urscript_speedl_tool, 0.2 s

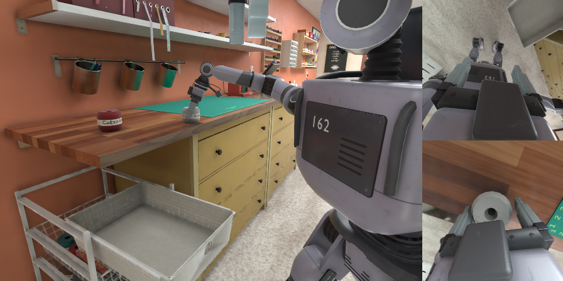R -95 189 1109, -38 92 1, 5 1 100, 94. L 64 -63 482, 0 100 0, -22 0 98, 94. Camera 1225, 0 28 96, 100 1 0

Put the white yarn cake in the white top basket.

speedl(in_tool([0.002, -0.001, 0.071, 0.00, 0.00, 0.00]), a=5) # right
rq_move(11) # right
speedl(in_tool([0.000, 0.000, 0.000, 0.00, 0.00, 0.00]), a=5) # left
rq_move(0) # left
